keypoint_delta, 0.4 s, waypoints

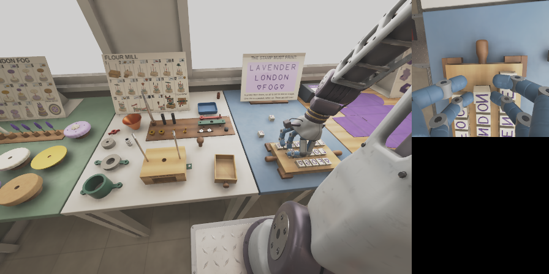R 324 427 322, -13 99 -11, -9 10 99, 33, tips 18 -25 130, 18 24 131, -18 22 147, -18 -18 147. Base. Camera 489, 0 73 68, 100 0 0

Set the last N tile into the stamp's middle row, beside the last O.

R503504502501499495500500504t500500500i500500500m500493498r500507498 B500500500
